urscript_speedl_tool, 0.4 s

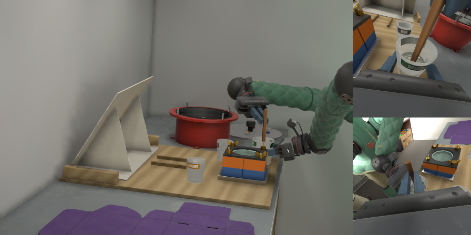R 330 414 2011, 35 37 -86, -93 0 -38, 11. L 329 525 1994, -89 32 31, 33 0 94, 67. Base. Camera 576, 1 21 98, 100 -7 0

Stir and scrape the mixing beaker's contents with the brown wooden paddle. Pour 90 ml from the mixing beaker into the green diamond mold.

speedl(in_tool([-0.016, 0.002, 0.006, 0.00, -0.01, -0.01]), a=5) # right
rq_move(255) # right
speedl(in_tool([0.000, 0.000, 0.000, 0.00, 0.00, 0.00]), a=5) # left
rq_move(107) # left
set_base([0.000, 0.000, 0.000])
